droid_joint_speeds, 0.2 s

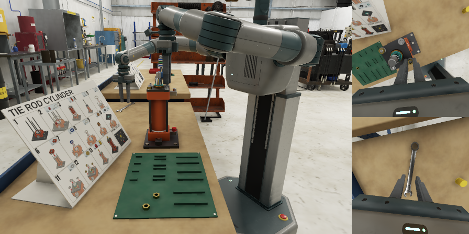R joints 110 82 -125 95 -89 74 -29, 483 -627 45, 0 0 -100, -66 76 0, 34. L joints 97 3 -78 101 -81 101 -126, 476 -106 253, 0 0 -100, -71 -70 0, 16. Torso joints 636. Base. Camera 962 745 430, -50 -80 -33, -85 53 1

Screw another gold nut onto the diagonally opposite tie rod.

[0.00, 0.00, 0.00, 0.00, 0.00, 0.00, 0.00, 0.73, 0.00, 0.00, 0.00, 0.00, 0.00, 0.00, -0.02, 1.00, 0.000, 0.000, 0.000, 0.00]
